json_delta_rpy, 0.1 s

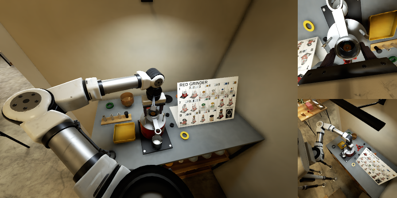R 623 6 174, 1 0 -100, -25 97 -1, 74. Base. Head 4 44. Camera 252 5 631, 72 5 -69, 6 -100 0

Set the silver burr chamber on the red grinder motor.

{"arm": {"position": {"x": 0.1, "y": 0.0, "z": -2.4}, "grip": 0.56}}
